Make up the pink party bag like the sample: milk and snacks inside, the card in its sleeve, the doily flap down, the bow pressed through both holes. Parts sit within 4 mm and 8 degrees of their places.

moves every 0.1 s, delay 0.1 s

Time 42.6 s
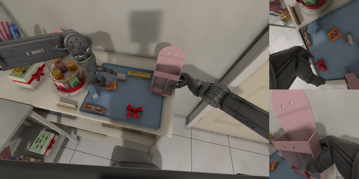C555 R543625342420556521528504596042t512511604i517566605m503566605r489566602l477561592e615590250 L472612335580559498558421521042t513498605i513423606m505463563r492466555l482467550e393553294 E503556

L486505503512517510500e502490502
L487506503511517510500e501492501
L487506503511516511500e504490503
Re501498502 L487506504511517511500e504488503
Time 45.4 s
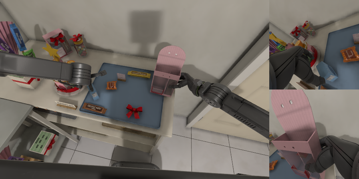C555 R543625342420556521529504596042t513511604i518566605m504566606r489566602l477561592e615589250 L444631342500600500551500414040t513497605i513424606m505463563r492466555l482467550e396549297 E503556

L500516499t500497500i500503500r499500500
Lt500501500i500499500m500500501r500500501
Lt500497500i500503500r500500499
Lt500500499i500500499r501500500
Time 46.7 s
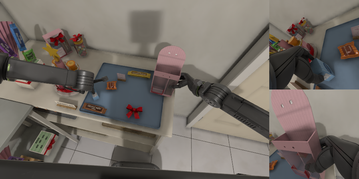C555 R543625342420556521529504596042t513511604i518566605m504566606r489566602l477561592e615589250 L444637342500600500551500414030t513492605i513436606m505463562r492466556l483467550e397551297 E503556

Lt500487499i501509498m500500497r500500497
Lt500489499l500500498
Lt501488499i501511498m500500497r500500498l501500498
Lr500500498
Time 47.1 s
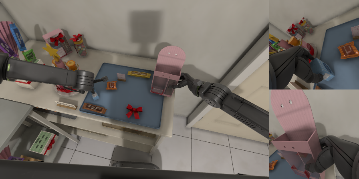C555 R543625342420556521529504596042t513511605i519566605m504566606r490566602l477561592e615589250 L444637342500600500551500414027t513489605i513436605m505463558r492466552l483467547e397551297 E503556

Lm500500497r500500498l500500498
hold
L500497499m500500497r500500498l500500498
R500499499499501500500 L500486499
R500499499499502500500 L500474500500499500500m500500498r500500498l500499498
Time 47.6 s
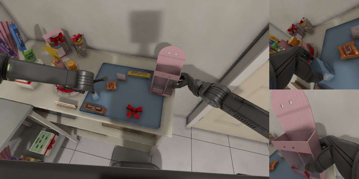C555 R543625342420556521529505596042t513511605i519566605m504566606r490566602l477561592e615589250 L444636342500600500551500414026t513489605i513436605m505463555r492467550l482467545e397551297 E503556

L503469501501495497500
L506471502501490494500
L509479504502486490500m500499499r499499499l500499499
L511486506502483488500
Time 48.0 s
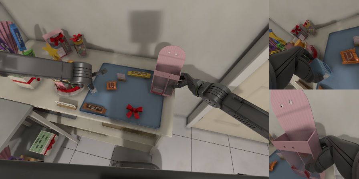C555 R543625342420556522530505595042t513511605i519566605m504566606r490566602l477561592e615590250 L446626343506600501558497419027t513489605i513436605m505463553r492466548l482466543e395547296 E503556

L511491507502482487500
L512493506502481487500e506500505
Rt503531492i498483497r500496500 L512493506502481486500r500499499e508494506
L512492506502481486500e508491506
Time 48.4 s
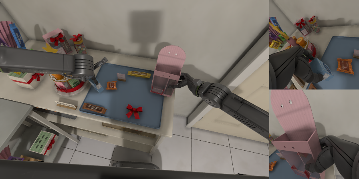C555 R543625342420556522530505595043t513511605i518566605m504566606r490566602l477561592e615590250 L451624346521598507574489434027t513489605i513436605m505462553r491465548l482465543e397547297 E503556

L512492506502481486500e507493505
L512493505502481487500e506498505
L512493505501481487500e505500504
L511492505501481487500e507495505
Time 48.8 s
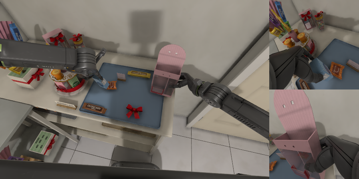C555 R543625342420556522530505595043t514511605i517566606m504566606r490566603l477561592e615590250 L455621348534593515585477452027t513489605i513436605m505462553r491465547l482465543e399545299 E503556

L511493505501481487500e507495505
L512492504501481487500
Rt500531492i500482496r500495499l501500500 L512493504501481488500
L511492504501480488500
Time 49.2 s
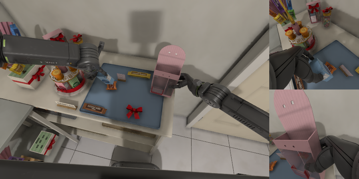C555 R543626342420556522530505595042t514511605i517566606m504566606r490566603l477561592e615590250 L460620351544587525589463472027t513489605i513436605m505462553r491465547l482465543e401545300 E503556

L511492503500480488500e508496505
L511491503500480488500e509491505
L512491503500480488500e509492505
L512491503499480488500
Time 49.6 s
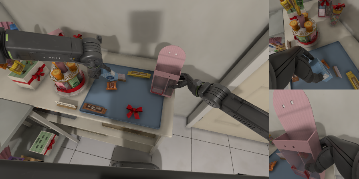C555 R543625342420556522530505595042t513511605i517566605m504566606r490566602l477561592e615590250 L464616352548580536587451494027t513489605i513436605m505462553r491465547l482465543e403543302 E503556

L512491503499480488500
L511492502499480488500
L511491502499480488500
L511491502498480488500
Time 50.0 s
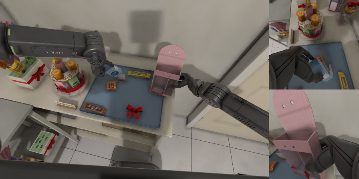C555 R543625342420556522530505595042t513511605i517566605m504566606r490566602l477561592e615590250 L468613354549574547578439515027t513489605i513436605m505462553r491465547l482465543e405543303 E503556

L511491502498481488500
L511491501497480489500
L512491500497480489500
L512490500497480489500
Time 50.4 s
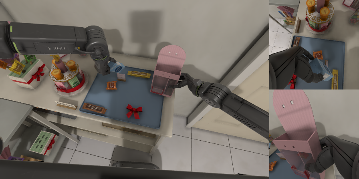C555 R543625342420556522530505595042t513511605i517566605m504566606r490566602l477561592e615590250 L472610355546569556563430535027t513489605i513436605m505462553r491465547l482465543e406544304 E503556

L512491500497480489500
L512491500497481490500
L508494499497487493500
hold
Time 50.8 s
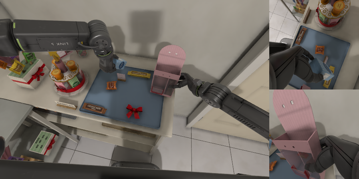C555 R543625342420556522530505595042t513511605i517566605m504566606r490566602l477561592e615590250 L476607356540566563545426549027t513489605i513436605m505462553r491465547l482465543e408545305 E503556

hold
hold
L504496499499493496500
L508493499497486493500
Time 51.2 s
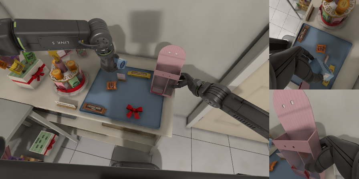C555 R543625342420556522530505595042t513511605i517566605m504566606r490566602l477561592e615590250 L477607356540566564542425552027t513489605i513436605m505462553r491465547l482465543e408545305 E503556

L512490498496481491500e508496504
L513490498495480490500
L513490497494480490500
L513490497494480490500
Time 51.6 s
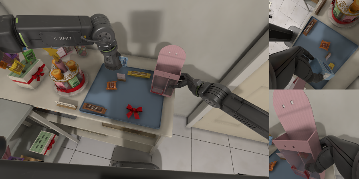C555 R543625342420556522530505595042t513511605i517566605m504566606r490566602l477561592e615590250 L481604356532566568520425564027t513489605i513436605m505462553r491465547l482465543e411544306 E503556

L513489497494480490500
L513489497493480490500
L513489496492481490500
Rt499531492 L513489496492481491500
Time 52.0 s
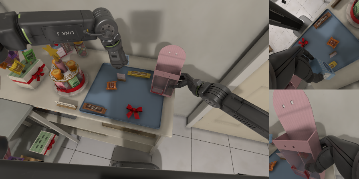C555 R543625342420556522530505595042t513511605i517566605m504566606r490566602l477561592e615590250 L485601355523569569495431572027t513489605i513436605m505462553r491465547l482465543e413544307 E503556

L514489495492481491500
L514488495492481491500
L514488495491481491500
L514487495491481491500
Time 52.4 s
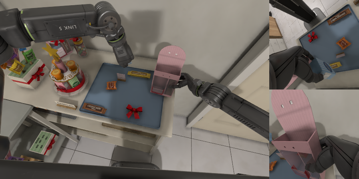C555 R543625342420556522530505595042t512511604i517566605m504566606r489566602l477561592e615590250 L490597354515574566471440574027t513489605i513436605m505462553r491465547l482465543e415544308 E503556

L515487494490481492500
L515487494490481492500
L515487493490481492500
L515487493489482492500
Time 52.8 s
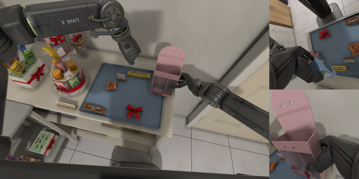C555 R543625342420556522530505595042t512511604i517566605m504566606r489566602l477561592e615590250 L495593352508581558449453572027t513489605i513436605m505462553r491465547l482465543e417543309 E503556

Rt502531492r501495499 L515486493489482492500
L515485493488482492500
L515485492487482493500
L516485492487482493500
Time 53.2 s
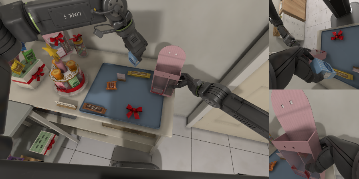C555 R543625342420556522530505595042t512511604i517566605m504566606r490566602l477561592e615590250 L501589349503588547430469564027t513489605i513436605m505462553r491465547l482465543e420543310 E503556

L516485492487482493500
L515485492487482492500
L515485492487483492500
L515486491488483492500
